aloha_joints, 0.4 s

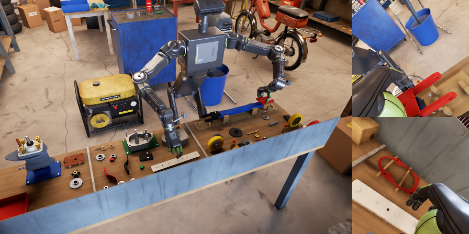R joints 55 60 -67 77 64 -43 18, 577 -408 66, 0 0 -100, 100 4 0, 52, tips 15 13 124, 23 80 125, 6 80 125, -10 40 66, -22 39 60. L joints 74 56 -90 91 101 -107 -144, 367 339 96, 0 2 -100, 100 -2 0, 45, tips 15 -14 125, 24 -75 126, 7 -75 125, -10 -43 56, -22 -41 51. Torso joints 441. Base. Camera 1438 -772 1089, -71 30 -64, 37 93 1
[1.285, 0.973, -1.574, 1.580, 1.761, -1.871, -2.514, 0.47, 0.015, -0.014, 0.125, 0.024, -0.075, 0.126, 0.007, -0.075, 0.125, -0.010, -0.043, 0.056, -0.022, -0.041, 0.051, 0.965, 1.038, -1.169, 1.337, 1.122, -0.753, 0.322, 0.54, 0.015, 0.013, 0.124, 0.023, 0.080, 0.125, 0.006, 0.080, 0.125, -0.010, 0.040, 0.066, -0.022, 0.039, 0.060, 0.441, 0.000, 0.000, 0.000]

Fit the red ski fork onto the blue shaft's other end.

[1.266, 0.966, -1.578, 1.567, 1.747, -1.852, -2.524, 0.32, 0.016, -0.042, 0.119, 0.023, -0.061, 0.123, 0.006, -0.060, 0.121, -0.011, -0.042, 0.056, -0.021, -0.041, 0.052, 0.965, 1.039, -1.169, 1.337, 1.122, -0.752, 0.322, 0.54, 0.015, 0.013, 0.124, 0.023, 0.080, 0.125, 0.006, 0.080, 0.125, -0.010, 0.040, 0.066, -0.021, 0.039, 0.060, 0.441, 0.000, 0.000, 0.000]
